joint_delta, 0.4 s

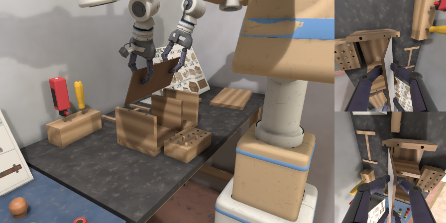R joints 80 18 -78 100 -84 -23 -15, 431 -83 229, 29 23 -93, -96 -1 -30, 0, tips 0 -6 145, 0 8 146. L joints 81 20 -79 102 -83 -22 -14, 427 92 227, 28 -22 -93, 96 0 29, 0, tips 0 6 146, 0 -8 146. Torso joints 599. Base. Camera -102 730 430, 52 -78 -36, -83 -55 0

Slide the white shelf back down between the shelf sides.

R501501500507496499507500t500515492i500476487 L501501500507496499507500t500485492i500525485 B534500501
